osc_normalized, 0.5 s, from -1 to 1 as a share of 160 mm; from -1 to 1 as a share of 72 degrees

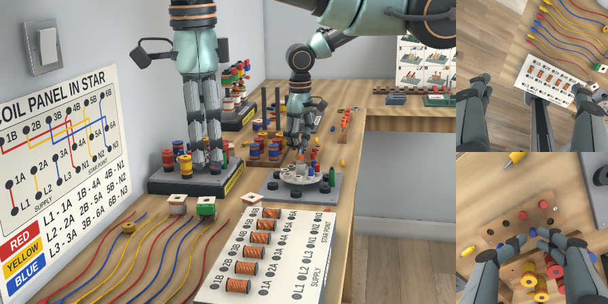R 294 -510 842, 0 0 -100, 75 66 0, 16, tips 0 -17 145, 12 16 147, -12 15 146. L 599 128 1081, 0 0 -100, 0 -100 0, 126, tips 0 75 145, 12 -74 147, -12 -74 147. Base. Camera 639 792 1288, -10 -94 -32, -99 13 -5

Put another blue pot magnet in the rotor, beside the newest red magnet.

[0.000, 0.001, -0.052, 0.000, 0.000, 0.000, 0.75, 0.000, 0.000, 0.000, 0.000, 0.000, 0.000, 0.000, 0.000, 0.000, 0.000, 0.000, 0.000, 0.000, 0.000, 0.000, -1.00, 0.000, 0.000, 0.000, 0.000, 0.000, 0.000, 0.000, 0.000, 0.000, 0.000, 0.000, 0.000]
